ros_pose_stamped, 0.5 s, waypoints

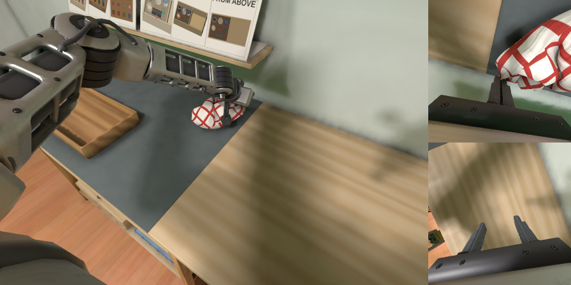R 419 -218 1011, 22 26 -94, 93 -36 12, 60. L 689 187 856, 70 -9 -71, 9 100 -4, 2. Base. Head 24 46. Camera 114 32 1270, 63 28 -72, 41 -91 0
right_pose: {position: {x: 0.4190, y: -0.2179, z: 1.0114}, orientation: {x: -0.806, y: -0.565, z: -0.168, w: 0.046}}
right_gripper: {position: 0.0603}
left_pose: {position: {x: 0.6893, y: 0.1874, z: 0.8563}, orientation: {x: 0.035, y: 0.925, z: -0.035, w: 0.378}}
left_gripper: {position: 0.0019}
base: {forward: 0.0000, left: 0.0000, turn_left: 0.000}
head: {pan: 0.418, tilt: 0.803}

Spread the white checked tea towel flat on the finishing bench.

right_pose: {position: {x: 0.4186, y: -0.2178, z: 1.0117}, orientation: {x: -0.806, y: -0.565, z: -0.168, w: 0.046}}
left_pose: {position: {x: 0.6116, y: 0.1819, z: 0.9033}, orientation: {x: 0.021, y: 0.923, z: -0.043, w: 0.381}}
left_gripper: {position: 0.0029}
base: {forward: -0.0001, left: 0.0000, turn_left: 0.000}
head: {pan: 0.415, tilt: 0.804}
